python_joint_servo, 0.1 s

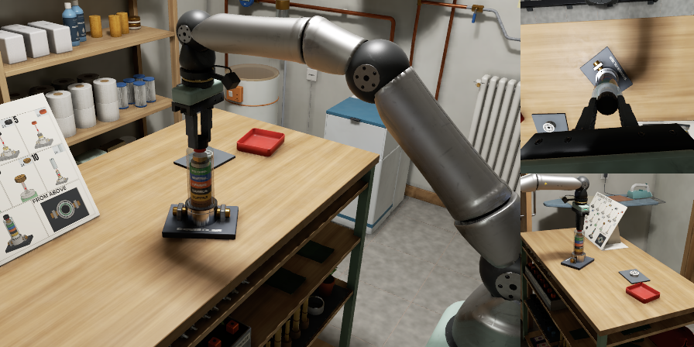R joints -1 40 2 54 -1 86 0, 675 23 211, 0 0 -100, -4 100 0, 33. Torso joints 463. Camera 14 778 651, 49 -74 -46, -82 -57 3
arm.servo_j([-0.020, 0.700, 0.033, 0.935, -0.019, 1.506, 0.006])
arm.gripper.move(0.033)
torso.move(0.463)

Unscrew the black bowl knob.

arm.servo_j([0.023, 0.703, 0.123, 0.933, -0.078, 1.509, -0.441])
arm.gripper.move(0.000)
